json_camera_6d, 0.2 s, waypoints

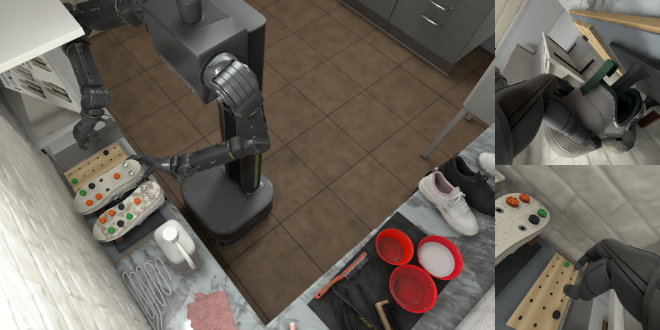R -560 -72 1258, 2 49 87, -80 53 -28, 18, tips 13 18 105, 13 60 105, 5 36 62, -8 34 56, -18 33 50. L -426 31 1292, -78 51 -37, 63 68 -38, 68, tips 15 7 104, 18 -71 106, 3 -76 106, -11 -77 103, -23 -75 92. Base. Camera 1271, 0 -49 -87
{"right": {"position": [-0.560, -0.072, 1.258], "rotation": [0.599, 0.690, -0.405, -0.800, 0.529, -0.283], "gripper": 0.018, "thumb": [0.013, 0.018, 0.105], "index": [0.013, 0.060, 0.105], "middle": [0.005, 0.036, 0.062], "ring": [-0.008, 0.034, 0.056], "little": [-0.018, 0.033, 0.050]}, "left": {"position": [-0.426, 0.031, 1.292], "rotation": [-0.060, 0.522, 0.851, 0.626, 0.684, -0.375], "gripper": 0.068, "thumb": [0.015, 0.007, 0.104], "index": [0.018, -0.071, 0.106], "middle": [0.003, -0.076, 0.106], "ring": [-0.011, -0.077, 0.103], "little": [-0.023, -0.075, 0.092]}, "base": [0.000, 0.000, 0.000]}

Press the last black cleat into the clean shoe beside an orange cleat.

{"right": {"position": [-0.576, -0.088, 1.326], "rotation": [0.487, 0.760, -0.429, -0.873, 0.429, -0.232], "gripper": 0.018, "thumb": [0.013, 0.018, 0.105], "index": [0.012, 0.060, 0.106], "middle": [0.005, 0.037, 0.062], "ring": [-0.008, 0.034, 0.055], "little": [-0.017, 0.033, 0.050]}, "left": {"position": [-0.426, 0.030, 1.291], "rotation": [-0.059, 0.520, 0.852, 0.624, 0.685, -0.376], "gripper": 0.054, "thumb": [0.010, -0.025, 0.106], "index": [0.017, -0.053, 0.103], "middle": [0.003, -0.066, 0.105], "ring": [-0.010, -0.072, 0.103], "little": [-0.024, -0.074, 0.092]}, "base": [0.000, 0.000, 0.000]}
